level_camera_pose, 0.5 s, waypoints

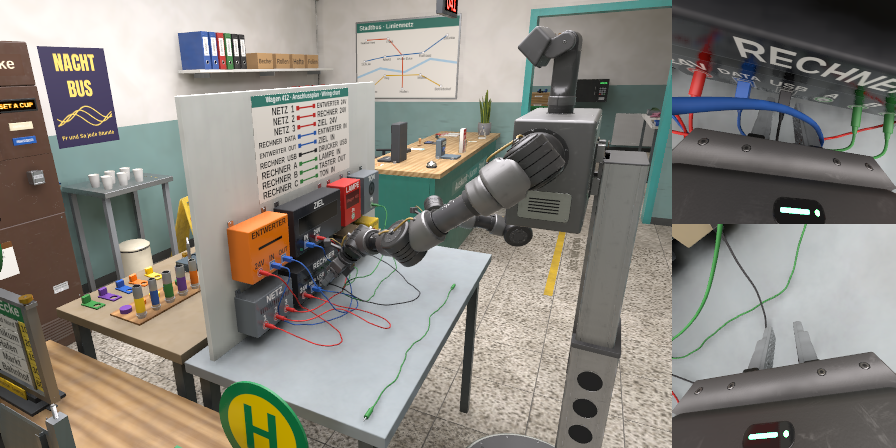R 284 668 1657, -31 90 32, 72 0 69, 27. L -48 704 1471, -53 80 29, 49 0 87, 27. Base. Camera 1622, -1 32 95, 100 3 0
R571667664469590532572500569027 L488676618447580529549500587027 B500500500

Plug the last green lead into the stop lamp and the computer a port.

L498670611447580529549500587027
